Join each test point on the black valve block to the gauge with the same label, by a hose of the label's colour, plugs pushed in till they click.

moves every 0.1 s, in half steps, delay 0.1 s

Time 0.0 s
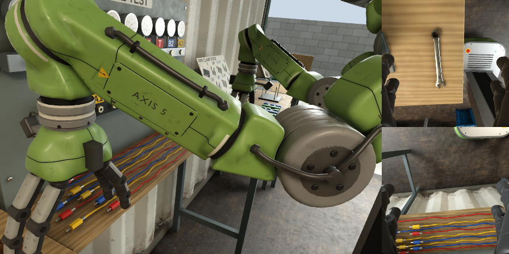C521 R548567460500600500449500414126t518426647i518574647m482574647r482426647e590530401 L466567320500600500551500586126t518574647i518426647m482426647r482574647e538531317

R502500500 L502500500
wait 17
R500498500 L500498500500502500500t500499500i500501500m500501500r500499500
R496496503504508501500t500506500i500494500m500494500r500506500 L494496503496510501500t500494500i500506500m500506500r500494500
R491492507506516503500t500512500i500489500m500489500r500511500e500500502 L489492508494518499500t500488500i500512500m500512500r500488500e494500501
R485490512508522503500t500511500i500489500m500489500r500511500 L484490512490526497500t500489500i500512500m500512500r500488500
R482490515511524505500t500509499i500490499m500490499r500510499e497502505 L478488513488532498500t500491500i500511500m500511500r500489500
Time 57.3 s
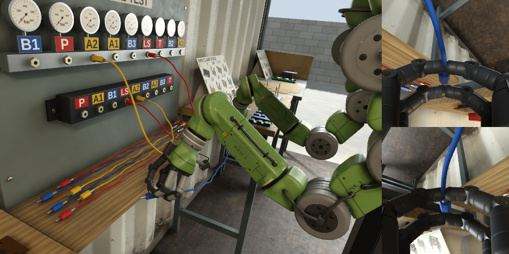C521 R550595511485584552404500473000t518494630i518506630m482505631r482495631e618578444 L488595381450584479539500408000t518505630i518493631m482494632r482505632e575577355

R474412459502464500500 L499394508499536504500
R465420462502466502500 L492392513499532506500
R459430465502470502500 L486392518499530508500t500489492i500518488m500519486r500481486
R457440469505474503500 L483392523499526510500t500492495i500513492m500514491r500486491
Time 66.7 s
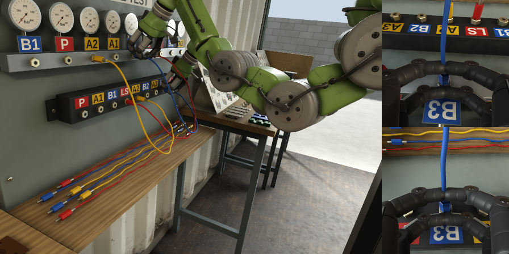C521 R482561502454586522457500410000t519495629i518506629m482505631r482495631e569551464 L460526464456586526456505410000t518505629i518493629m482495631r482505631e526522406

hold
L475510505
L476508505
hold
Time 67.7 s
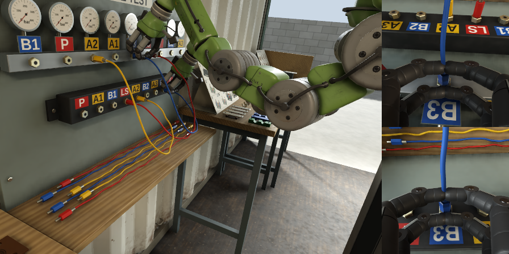C521 R482561502453586522457500410000t519495629i518506629m482505631r482495631e568551464 L459526465456586526456505410000t518505629i518493629m482495631r482505631e526522406

R502496500t500502496i500492493m500491491r500509490 L504498497t500498497i500509494m500509491r500491491
R502496498t500487501i500511500m500511499r500489498 L504498497t500513500i500490500m500489498r500511498
R504494497t500481503i500518502m500519500r500481500 L504494497t500518502i500483501m500481500r500519500
R512482496t500481504i500520503m500518502 L509482493t500519502i500480502
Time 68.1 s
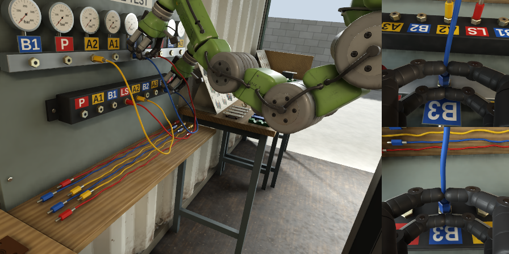C521 R482560502454586522457500410006t519488629i518510628m482508628r482491628e570552464 L459526465456586526456504410005t518512629i518491627m482491628r482509628e527523406

R523474489500500502500t500491502i500512502 L520472487502500502500t500509502i500486502
R534472483503500504500t500498499i500504500 L535472479503500506500t500502500i500495501
R545476478503500504500t500501499e509506495 L547478473503500510500i500500501e534510479
R565478473503500504500t500501499i500499500 L564484463506498511500
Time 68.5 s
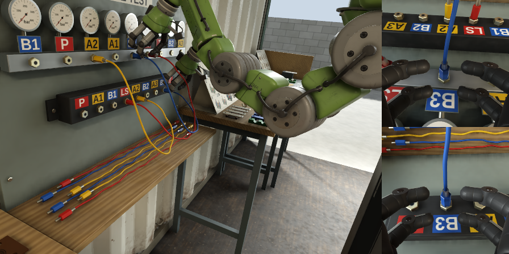C521 R487556500452585523457500410034t519475631i518525630m482523630r482476630e572552463 L464522462453584527456504410035t518525631i518474630m482477631r482524630e529522405

R582476467503500508500 L576484453508498515500
R596476461503500508500 L585486442508498517500i500501500
R602482462503502506500 L581490430506496517500
R604506476503510504500e588522466 L563506417504494512500e535530473
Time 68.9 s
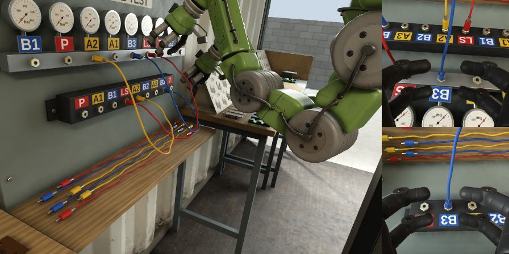C521 R505551493448581525457500410033t519476630i518524630m482524630r482476630e583557458 L479518452443576531457505410033t518524631i518475631m482476631r482524630e542531397

R598534495500518500500 L542522406501490508500e542548438
R583560515497524496500 L519536401501488504500
R568578527495526495500 L504542398498486500500
R555590537495528493500 L494546400496486499500
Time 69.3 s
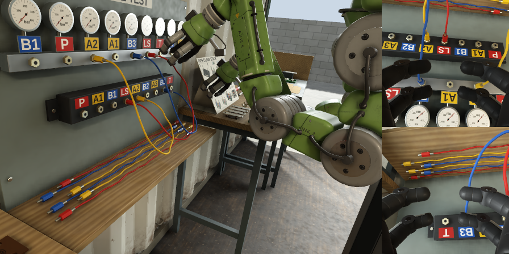C521 R524559493451581531445499416032t519476630i518524631m482524630r482476630e601564452 L487523432437572529463504407033t518524631i518476631m482476631r482524630e552542385

R548594542493530493500e525520491 L488548401495486497500e513544450
R544594544493532493500 L487550401495486497500
R542592543495530493500 L487550403495486497500
R536590544495532493500e515514494 L487552403495484495500e524532450
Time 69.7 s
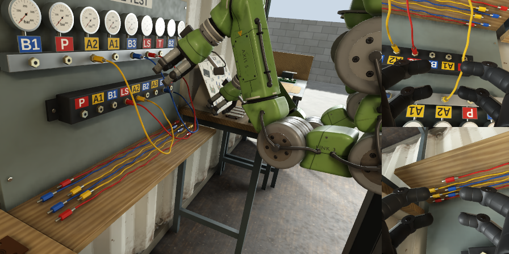C521 R534579503462585536429498430032t519476630i518524630m482524630r482476630e610572449 L485533412435573521471503404033t518524631i518476631m482476631r482524630e555551373

R526588545495536495500 L487556403495484495500
R510580541495538497500 L485562407495484495500
R488566534498538498500 L484566415495484495500
R465546527498538500500 L486574423497484492500
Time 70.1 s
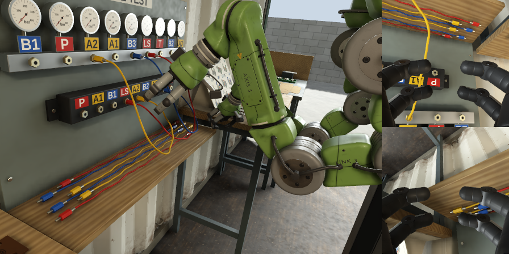C521 R538597512475588541413498451032t519476630i518524631m482524630r482476630e612576448 L482545392436576513482501402033t518524631i518476631m482476631r482524630e560559364

R446530521500538500500 L486580429497484490500
R429512516500538502500 L488586439499482490500
R416502509501538506500 L487592449499482490500
R412496506503538508500 L489598461498484488500
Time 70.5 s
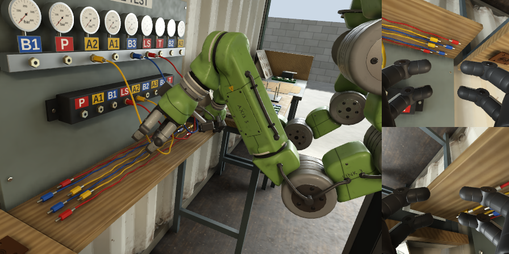C521 R526603516487588545403498477032t519476630i518524631m482524630r482476630e600576454 L479563378440580505494501400033t518524631i518476631m482476631r482524630e565568359

R414496506503536506500 L488602469498484488500
R424496506501532506500 L486602474500482488500e521522493
R440496506501524504500 L483600476500480488500
R468496502501514504500 L473594479501474490500
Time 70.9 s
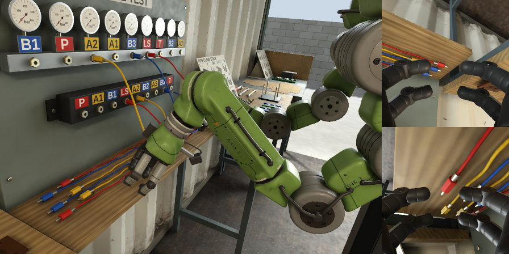C521 R509603518496587549400494502032t519476630i518524631m482524630r482476630e582570459 L476585371448585498506501400033t518524631i518476631m482476631r482524630e569575357

L460586485501468492500
R502500500 L447564495503464495500
L438540504502464500500
L433520511502464502500
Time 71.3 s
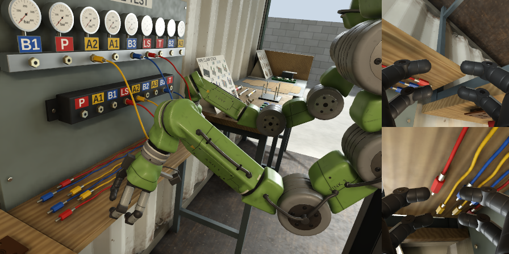C521 R506603518497587549400493506032t519476630i518524631m482524630r482476630e577568460 L466601368455588487529501404033t518524631i518476631m482476631r482524630e564578358

R502498500 L429506516502462502500
L428498518503462504500
L428494520503464506500
L428494518503464506500
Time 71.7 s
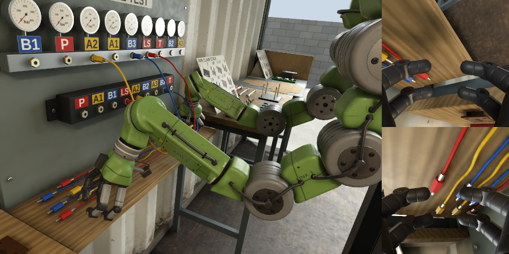C521 R506603518497587549400493506032t519476630i518524631m482524630r482476630e577568460 L451603371459588476554503416033t518524631i518476631m482476631r482524630e548575363

L430494518503464504500
L440494516503468504500
L451494513503476504500
L473496508503486504500
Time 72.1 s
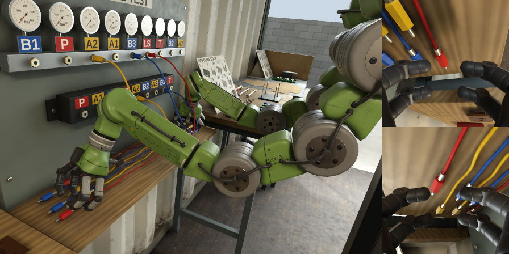C521 R506603518497587549400493506032t519476630i518524631m482524630r482476630e577568460 L437603375464588468573505432033t518524631i518476631m482476631r482524630e532568370

hold
hold
hold
hold
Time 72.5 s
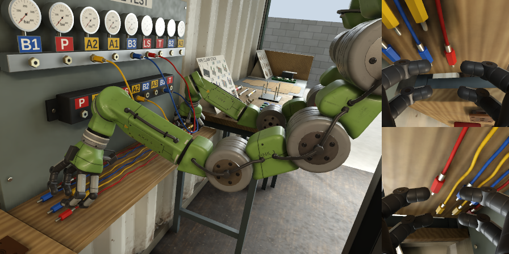C521 R506603518497587549400493506032t519476630i518524631m482524630r482476630e578568460 L435603375464587467576507435033t518524631i518476631m482476631r482524630e528565371

hold
L502498500
hold
hold
R504504501500502502500t500506500i500495500m500495500r500505500 L504502499500502502500t500494500i500506500m500506500r500495500
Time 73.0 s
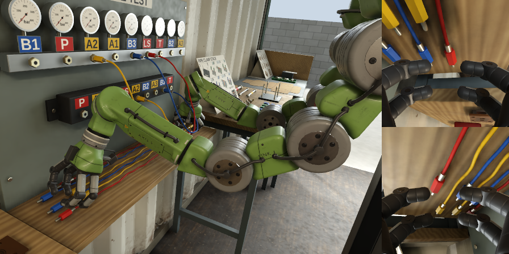C521 R506603518497587549400493506032t519476630i518524631m482524630r482476630e577568460 L435603375464587467576507435033t518524631i518476631m482476631r482524630e528565371

R505510503t500511500i500489500m500489500r500511500 L502510500501502504500t500489500i500511500m500511500r500489500
R505518503501502504500t500504498i500493497m500493497r500507497 L502518498503502504500t500496498i500507497m500507497r500493497
R503522504501502506500t500498500i500499500m500499500r500501500 L502522498503502504500t500502500i500501500m500501500r500499500
R502524502499502504500t500500501i500497501m500497501r500503501 L502522498t500500501i500503500m500503500r500497500
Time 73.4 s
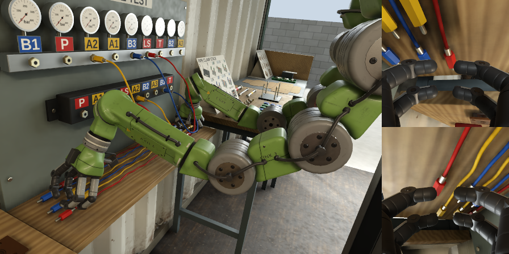C521 R506605519496587549401492507017t519484630i518516630m482516630r482484630e578569460 L435605375462587468575509434016t518516630i518484630m482484630r482516630e530567370

R504522501 L502522498t500498501r500497502
R502518502t500505500 L502518500t500495500
R504512499t500503498i500496498m500496498r500504498 L504512499t500497498i500504498m500504498r500496498
R509506495500504498500t500509495i500486492m500486492r500514492 L510504497498498498500t500490494i500515491m500515491r500486491
